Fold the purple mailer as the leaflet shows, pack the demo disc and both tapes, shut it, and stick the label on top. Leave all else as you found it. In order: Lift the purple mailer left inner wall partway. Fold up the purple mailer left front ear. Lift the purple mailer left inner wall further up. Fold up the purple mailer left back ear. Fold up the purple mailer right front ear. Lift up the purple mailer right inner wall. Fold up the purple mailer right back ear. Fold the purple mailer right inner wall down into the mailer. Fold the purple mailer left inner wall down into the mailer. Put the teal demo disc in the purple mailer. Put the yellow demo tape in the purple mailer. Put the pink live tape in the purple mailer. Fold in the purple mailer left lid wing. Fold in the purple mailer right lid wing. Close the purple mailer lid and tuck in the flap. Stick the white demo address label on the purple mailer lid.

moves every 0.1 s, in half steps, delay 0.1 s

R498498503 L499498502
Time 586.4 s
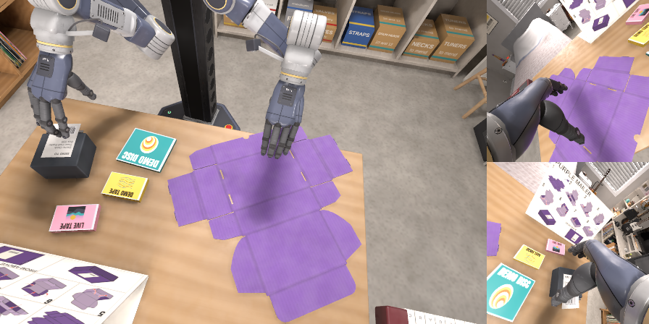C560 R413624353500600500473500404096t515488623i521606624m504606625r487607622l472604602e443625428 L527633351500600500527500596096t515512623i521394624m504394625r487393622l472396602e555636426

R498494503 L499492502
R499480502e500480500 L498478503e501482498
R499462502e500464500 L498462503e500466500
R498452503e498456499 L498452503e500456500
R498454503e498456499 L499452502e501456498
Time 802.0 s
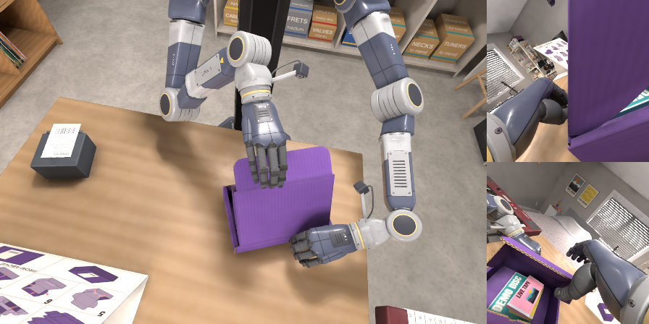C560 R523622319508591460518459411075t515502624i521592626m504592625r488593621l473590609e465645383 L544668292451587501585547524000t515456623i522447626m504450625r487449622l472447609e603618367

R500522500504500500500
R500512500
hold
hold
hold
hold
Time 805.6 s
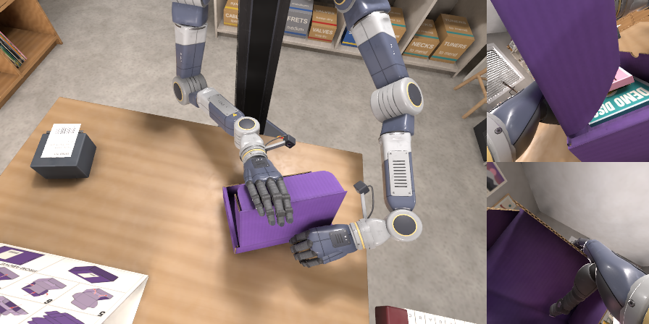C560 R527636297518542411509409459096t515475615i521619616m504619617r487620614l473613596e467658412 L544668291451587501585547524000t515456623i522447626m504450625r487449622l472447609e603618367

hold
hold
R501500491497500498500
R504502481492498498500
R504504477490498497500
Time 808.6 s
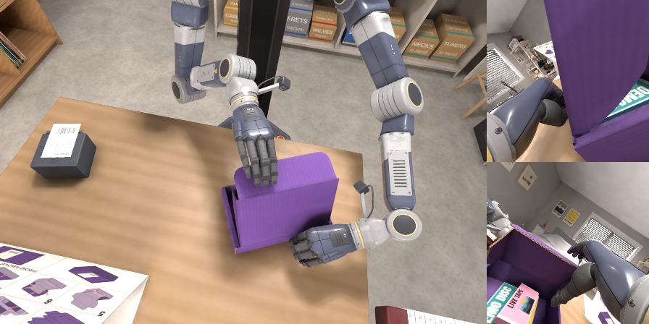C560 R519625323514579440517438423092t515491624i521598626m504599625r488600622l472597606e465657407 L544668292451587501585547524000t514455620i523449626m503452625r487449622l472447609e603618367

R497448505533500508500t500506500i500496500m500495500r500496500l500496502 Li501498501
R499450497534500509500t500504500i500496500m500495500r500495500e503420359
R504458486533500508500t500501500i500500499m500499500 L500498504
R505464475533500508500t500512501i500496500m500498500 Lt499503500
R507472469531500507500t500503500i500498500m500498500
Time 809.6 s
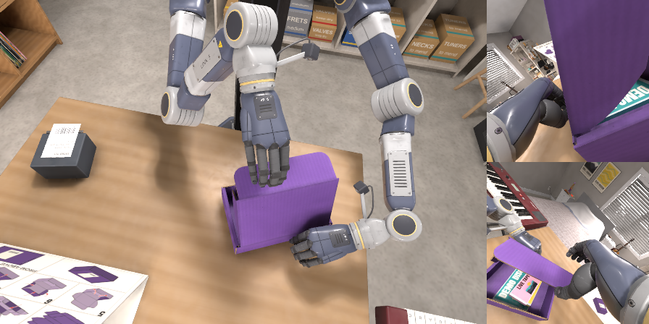C560 R521610317505598480522479405074t515503624i521591626m504592625r488593622l472593608e470629367 L544668292451587501585547524000t513454620i523452625m503450625r487449622l472447609e603618368

Lt502484492i499507496m501505497
Lt501493496i502501499m501504498
Lt502501500i505495502m501502499
Lt500506501i501493502
R500502500502500501500 Li500495502
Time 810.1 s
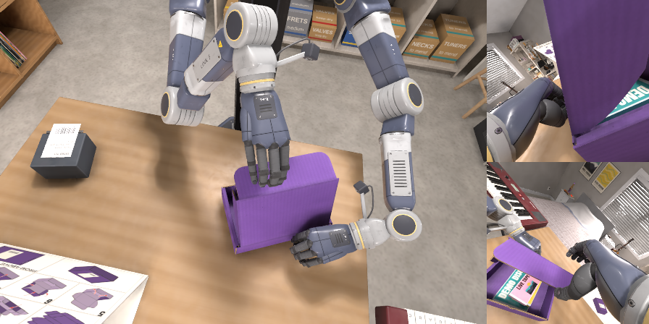C560 R521610317505598479521479405074t515502624i521591626m504592625r488593622l472593608e470629367 L544668292451587501585547524000t512454619i523451625m502449626r487449622l472447609e603618368

R502510485514498504500 L503498507500496500500
R506518471528498507500 L504498509500492500500t499502501m501501500
R508522467533498508500 Lt499496499i499504498m501502499
R507526472531498507500 L501498505t501483493i498511495m501506497
R501530482520498502500 Lt501480490i498513494m501507496
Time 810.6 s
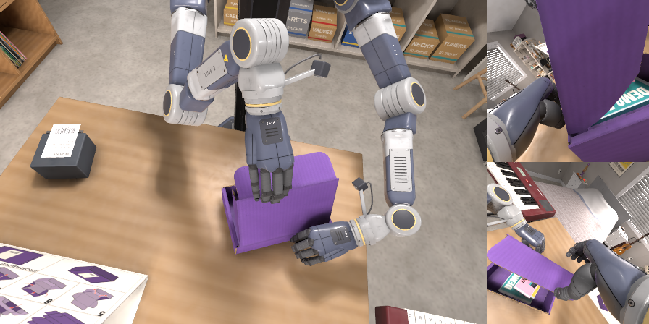C560 R522616310499600503524503403074t515502624i521591626m504592625r488593622l472593608e474623362 L545668292451587499584547527000t512455619i522451625m503450626r487449622l472447609e607620370

R498534499509498501500 Lt500489495i499506497m501505497
R494534515 Lt499499499i499499500m501503498
R492532525 Lt498506502i499494503m501502499
R491530530
R493530531 Lt499504501
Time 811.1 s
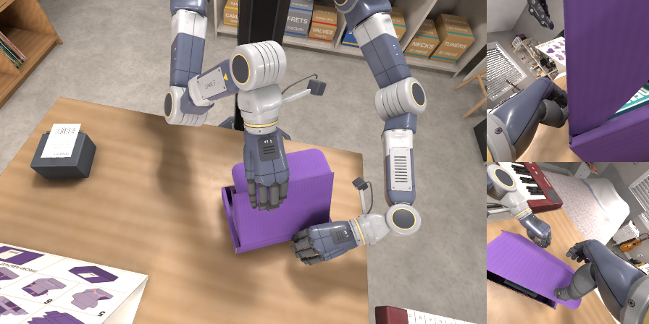C560 R521625314499600506524507403075t515502624i521591626m504592625r488593622l472593608e472629367 L545668293451587499584547527000t512455620i523449626m503449626r487449622l472447609e607620370

R494532526
R495534525496500500500
R494534522494500499500
R495534520492500498500t500503501i500498500m500497500r500497500l500498501 Li499501500
R494532518489500498500t500508501m500498500
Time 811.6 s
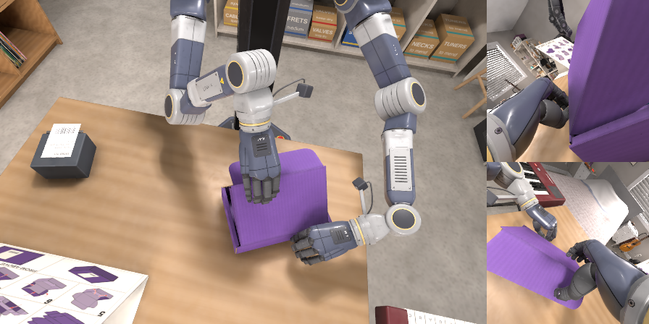C560 R520634320500600502524502403075t515501624i521591626m504592625r488592622l472593608e470639375 L545668293451587499584547527000t512456620i522449626m503449626r487449622l472447609e607620370

R495530516488500497500t501516500i500494500m500497500e483532536
R498526511486500496500t501523499i500491501m500496500
R499520506483500497500t500497500i500501500m500499500 L499498502i500501499m500502499
R498518503481500496500t500490500m500501500
R498516503481500496500t500496500i500504499m500496500r500496500l500496501
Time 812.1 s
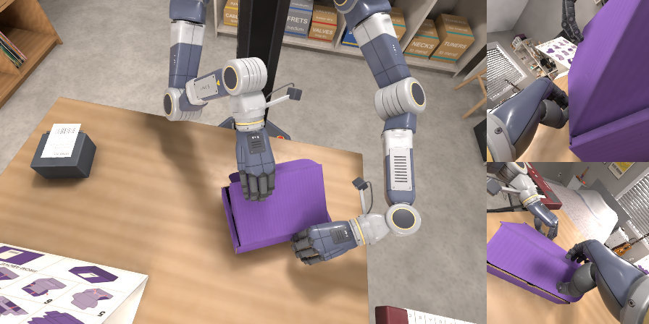C560 R519641322503599488524488404066t515507625i521588626m504588625r488590622l472591608e466648386 L545668293451587499584547527000t512457620i522450625m503450625r487449622l472447609e607620370

R499510502484500495500t500497499r500495500l500495501 Lt499501501
R499506502486500496500t499499500i500501500m500495500r500495500l500495500 Lt498511502i499500501m501500500
R500502500488500497500t500506500i500497500m500499500r500496500l500497500 Lt498509502
R501502498489500498500t500509501i500495501r500497500
R499500497490500497500t500510500i500495500l500499500 Lt501504501
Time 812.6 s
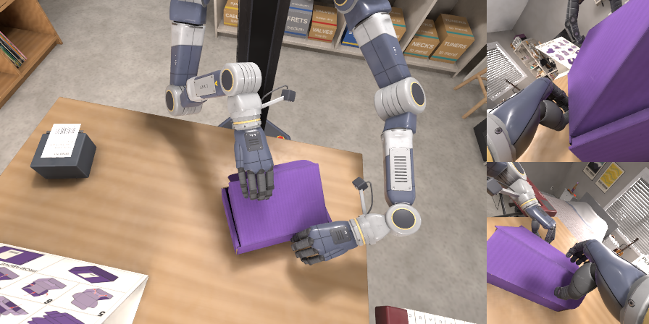C560 R519642321506597476524475406064t515506625i521586626m504584625r488583622l473585609e465652394 L545668292451587499584547527000t510465622i521450625m504450626r487449622l472447609e607620370

R499498497492500498500t501508500i500496500m500499500r500497500l500498500 Lt502502501
R501494498492500498500m500498500l500498500 Lt502501501
R501494498494500499500t501507500i500497500m500496500r500496500l500496500 Lt502500501
R500494496496500500500t501507500i500497500r500496500 Lt502503501
R500492496496500500500t501507500i500497500m500497500l500497500 Lt503490497i500507497m500504498
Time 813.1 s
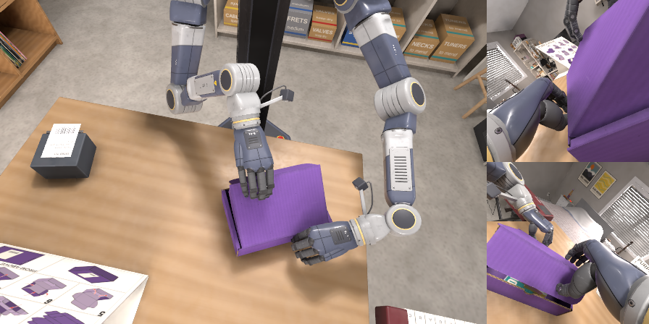C560 R519641320507595470523470408054t515512625i521581626m504581625r488578622l473580609e465653396 L545668293451587499584547527002t513467623i521450625m504450626r487449622l472447609e607620370

R499492497t501507500i500497500m500497500r500497500l500497500 Lt504476491i499514494m500507496
R501492498497500498500l500498500 Lt505468485i498518491m501509495
R501494498t501507499i500496499m500496499r500496500l500496500 Lt504477489i498513493m501505497
R500494500t501507499 Lt502487494i498508496m500503498
R499494502i500498500m500498500 Lt501496498i500504498m499501499
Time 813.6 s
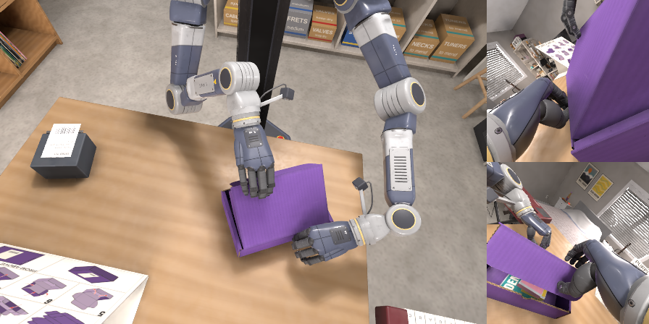C560 R520639319508595468523467408044t515517624i521576625m504576625r488574622l473576609e465653395 L545668293451587499584547527000t513457620i521453624m505452624r487449622l472447609e607620370

Rt501506499i500498500m500497500l500497500 Lt501505501i501500500m499499500
R499498502i500498500 Lt500508502i499498501m500498501
Rt501507500i500497500m500497500 Lt500507502i499498501
Rm500497500l500499500
Rl500499500 Lt502489496i499506497m500503498
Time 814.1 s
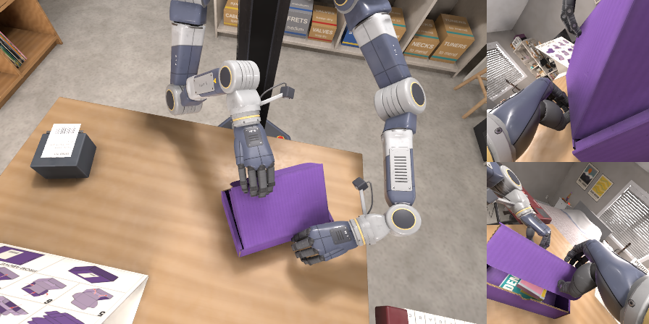C560 R520638319508595469523467408041t515518624i521574625m504575625r488574622l473573609e465653395 L545668293451587499584547527000t513465622i522451625m504450625r487449622l472447609e607620370

Rt501507499m500496499r500498499 Lt504475489i498513493m500507496
Lt504471486i498516492m501508496
Lt503482492i498511495m501505498
Rr500499500 Lt502493497i499507497m501502499
L499498502t501501500i501503499m499500500
Lt500509502i501498501m499498501
